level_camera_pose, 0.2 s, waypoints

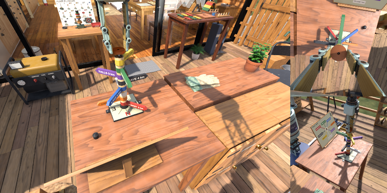R -108 241 575, 1 100 0, -91 1 -42, 54. Base. Camera 617, 2 68 74, 100 -3 0
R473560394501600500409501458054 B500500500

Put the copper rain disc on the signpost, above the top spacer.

R473562394501600500409500458045
